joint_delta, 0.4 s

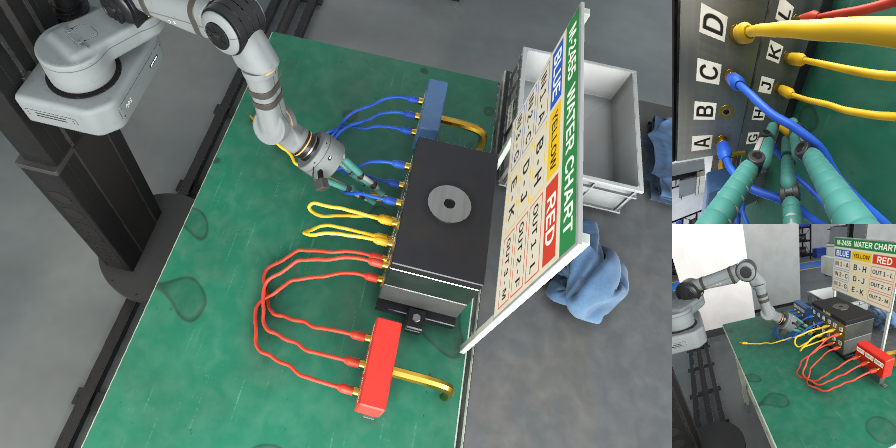R joints -59 79 68 102 -10 -52 -131, 716 5 74, 82 -1 -58, -30 -86 -41, 21. Torso joints 833. Base. Camera 717 -647 1081, -6 48 -88, 97 23 6

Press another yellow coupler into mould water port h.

R512482504481496516502489
